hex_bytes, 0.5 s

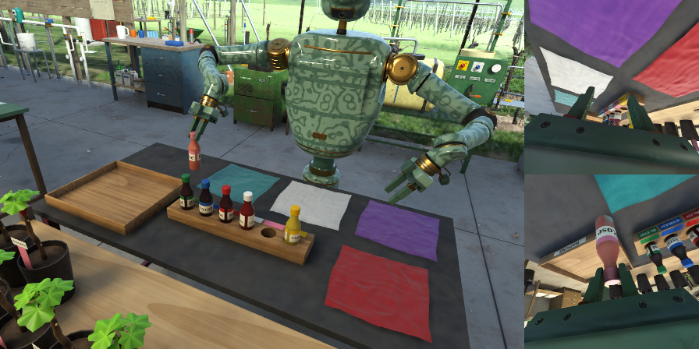R -230 460 1125, -36 82 -44, 78 1 -62, 26. L 427 505 846, -56 82 10, -17 0 -99, 59. Base. Camera 666, 3 48 88, 100 -5 0

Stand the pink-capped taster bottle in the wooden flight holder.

827D7C7C76FF7F56A6D4F800800800800800800763800800800
